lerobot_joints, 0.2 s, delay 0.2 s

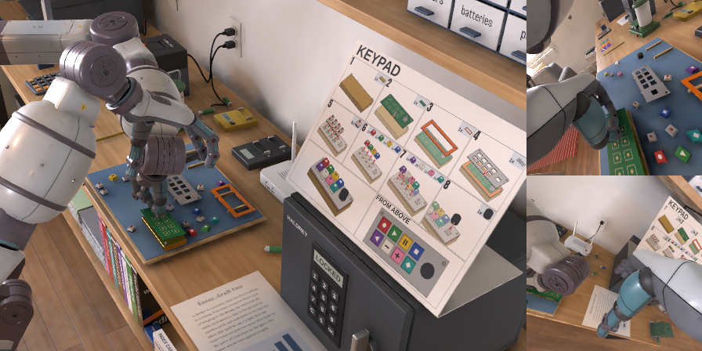R joints 12 78 68 122 88 -98 21, 498 -546 340, 0 0 -100, 100 0 0, 119, tips 21 -14 152, 30 130 154, 6 130 155. L joints 131 -21 -99 77 110 -115 -156, 506 -313 62, 1 0 -100, 26 -97 0, 0, tips 24 -41 134, 27 -67 137, 8 -56 79. Torso joints 277. Camera 243 -1536 1018, 34 75 -57, 92 -40 1
{"right_j1.pos": 11.9, "right_j2.pos": 77.9, "right_j3.pos": 68.3, "right_j4.pos": 121.6, "right_j5.pos": 88.4, "right_j6.pos": -98.4, "right_j7.pos": 20.5, "right_grip.pos": 100, "right_thumb_x.pos": 21.3, "right_thumb_y.pos": -13.5, "right_thumb_z.pos": 151.9, "right_index_x.pos": 30.0, "right_index_y.pos": 129.6, "right_index_z.pos": 153.6, "right_middle_x.pos": 5.7, "right_middle_y.pos": 130.2, "right_middle_z.pos": 154.5, "left_j1.pos": 130.7, "left_j2.pos": -21.0, "left_j3.pos": -99.0, "left_j4.pos": 77.2, "left_j5.pos": 110.3, "left_j6.pos": -114.9, "left_j7.pos": -155.5, "left_grip.pos": 0, "left_thumb_x.pos": 23.8, "left_thumb_y.pos": -41.3, "left_thumb_z.pos": 133.8, "left_index_x.pos": 27.3, "left_index_y.pos": -67.4, "left_index_z.pos": 136.6, "left_middle_x.pos": 8.5, "left_middle_y.pos": -55.7, "left_middle_z.pos": 78.8, "t1.pos": 277.2}

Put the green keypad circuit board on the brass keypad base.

{"right_j1.pos": 11.9, "right_j2.pos": 77.9, "right_j3.pos": 68.2, "right_j4.pos": 121.6, "right_j5.pos": 88.4, "right_j6.pos": -98.4, "right_j7.pos": 20.5, "right_grip.pos": 100, "right_thumb_x.pos": 21.2, "right_thumb_y.pos": -13.5, "right_thumb_z.pos": 151.9, "right_index_x.pos": 30.0, "right_index_y.pos": 129.5, "right_index_z.pos": 153.6, "right_middle_x.pos": 5.7, "right_middle_y.pos": 130.2, "right_middle_z.pos": 154.5, "left_j1.pos": 131.4, "left_j2.pos": -21.8, "left_j3.pos": -100.2, "left_j4.pos": 77.9, "left_j5.pos": 108.4, "left_j6.pos": -114.9, "left_j7.pos": -153.9, "left_grip.pos": 0, "left_thumb_x.pos": 25.1, "left_thumb_y.pos": -51.0, "left_thumb_z.pos": 129.4, "left_index_x.pos": 29.0, "left_index_y.pos": -57.6, "left_index_z.pos": 131.1, "left_middle_x.pos": 8.5, "left_middle_y.pos": -55.0, "left_middle_z.pos": 79.4, "t1.pos": 277.2}
